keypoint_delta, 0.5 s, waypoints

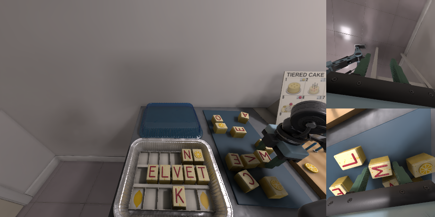R 390 404 213, 0 100 0, -17 0 -99, 59. L -415 295 59, 0 100 1, 1 -1 100, 50. Base. Head -10 38. Camera 454, 0 62 78, 100 0 0

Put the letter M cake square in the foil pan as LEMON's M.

R500507499499500497501501506 L500500500
